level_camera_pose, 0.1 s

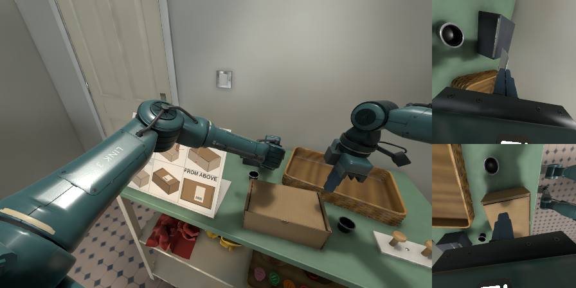R 312 338 341, -9 100 3, -27 0 -96, 0. L 210 361 559, 28 46 84, 16 -89 44, 0. Base. Camera 508, 0 51 86, 100 0 0
R578585335491600503473500404000 L552590390528546584516411544000 B500500500

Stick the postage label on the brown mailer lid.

R578584335491600503473500404000 L555588379528546584516411543000
